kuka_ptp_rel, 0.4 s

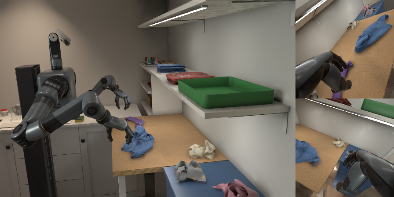R joints -28 49 48 124 87 -83 4, 372 -483 1030, -1 35 -94, 100 2 0, 55, tips 17 11 123, 27 82 125, 6 82 125, -16 83 121. L joints -6 22 9 143 40 -100 -9, 423 275 978, -2 1 -100, -88 48 2, 37, tips 17 -22 123, 26 -75 124, 6 -76 124, -15 -77 121. Torso joints 682. Base. Camera 350 -1631 1463, 13 97 -22, 99 -15 -4

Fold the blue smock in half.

L: PTP_REL {A1 7.90, A2 0.37, A3 -13.19, A4 -3.22, A5 -4.66, A6 0.86, A7 5.26}
L: GRIP(44.0)
